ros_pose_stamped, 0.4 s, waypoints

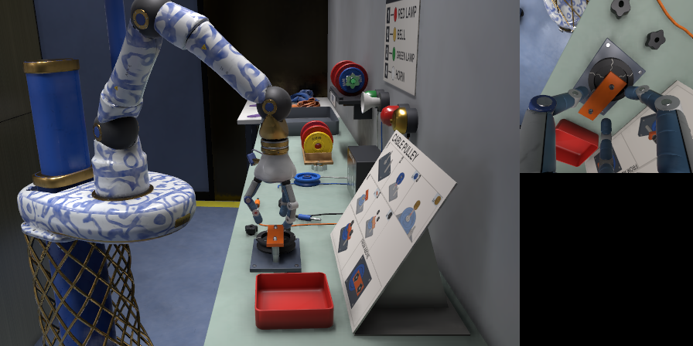R 516 21 946, -1 1 -100, 81 59 0, 61, tips 0 -38 147, 33 19 146, -34 19 147. Base. Camera 1038 -883 1345, -51 82 -27, 85 52 -3
pose: {position: {x: 0.5158, y: 0.0208, z: 0.9455}, orientation: {x: -0.454, y: -0.891, z: -0.001, w: 0.006}}
gripper: {position: 0.0608}
thumb: {thumb_x: 0.0000, thumb_y: -0.0381, thumb_z: 0.1467}
index: {index_x: 0.0333, index_y: 0.0193, index_z: 0.1463}
middle: {middle_x: -0.0336, middle_y: 0.0191, middle_z: 0.1468}
base: {forward: 0.0000, left: 0.0000, turn_left: 0.000}

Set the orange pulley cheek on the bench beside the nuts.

pose: {position: {x: 0.5264, y: 0.0130, z: 0.9122}, orientation: {x: -0.507, y: -0.862, z: -0.002, w: 0.001}}
gripper: {position: 0.0498}
thumb: {thumb_x: 0.0000, thumb_y: -0.0317, thumb_z: 0.1467}
index: {index_x: 0.0293, index_y: 0.0173, index_z: 0.1463}
middle: {middle_x: -0.0275, middle_y: 0.0157, middle_z: 0.1468}
